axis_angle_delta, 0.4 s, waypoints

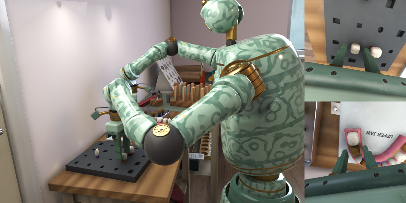R 574 -86 59, 0 0 -100, -37 93 0, 36. L 491 269 54, 0 0 -100, -17 -99 0, 40. Base. Camera 191 987 432, 25 -93 -26, -97 -24 -5

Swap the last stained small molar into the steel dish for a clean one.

right position: 0.0 0.0 -0.9; rotation: 0.63 -0.76 0.15 0.1
left position: 0.0 0.0 -0.8; rotation: 0.46 0.03 -0.89 0.1
base: 0.0 0.0 0.0
